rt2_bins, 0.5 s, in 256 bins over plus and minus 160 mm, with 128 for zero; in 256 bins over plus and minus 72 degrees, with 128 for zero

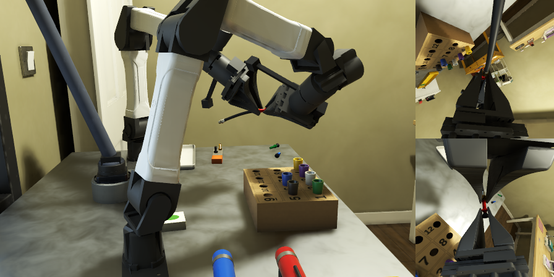R 368 -38 192, -5 86 -50, 51 45 73, 13. L 352 -7 186, 72 -34 -60, 69 49 54, 11. Camera 65 -876 340, 18 95 -24, 98 -19 -3

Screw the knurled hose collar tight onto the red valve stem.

0 128 128 129 128 128 128 247 127 127 127 175 58 128 228
